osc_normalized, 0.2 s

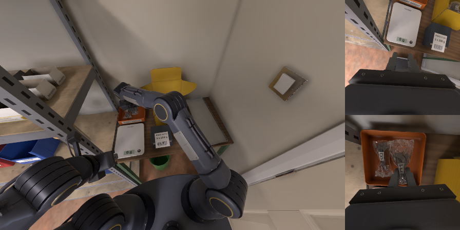R 608 139 945, 29 -1 -96, 11 -99 4, 17. L 242 190 1082, 48 -6 -87, 10 -99 13, 28. Base. Head -11 50. Camera 47 -13 1525, 62 -12 -77, -19 -98 0

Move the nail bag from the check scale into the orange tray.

[0.126, -0.025, -0.167, 0.009, -0.036, -0.147, 0.26, 0.000, 0.000, 0.000, 0.000, 0.000, 0.000, 0.50, 0.000, 0.000, 0.000, 0.000, 0.000]
